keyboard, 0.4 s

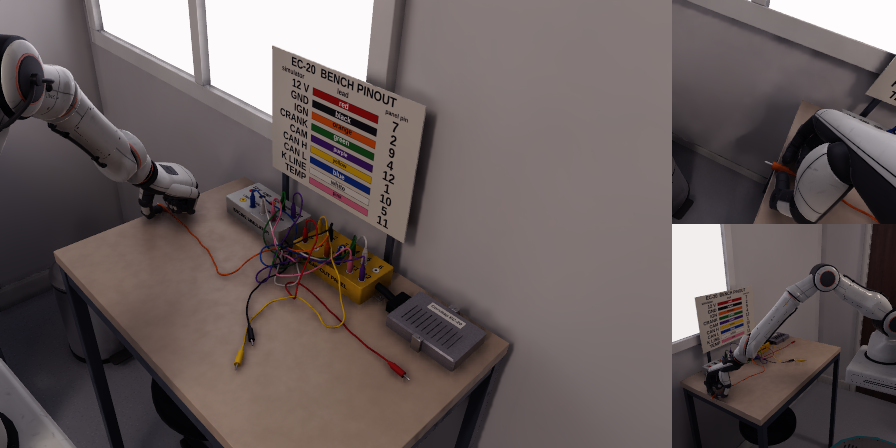R -374 781 1149, -22 95 21, 69 0 72, 4, tips 24 48 154, 25 85 156, 9 62 105, -14 57 94, -30 56 84. Base. Camera 778, 4 57 82, 100 -6 0

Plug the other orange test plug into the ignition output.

> f1 x4 thumb 1 7 -3 index 1 -7 -3 middle 0 0 -3 ring 0 0 -3 little 0 0 -1
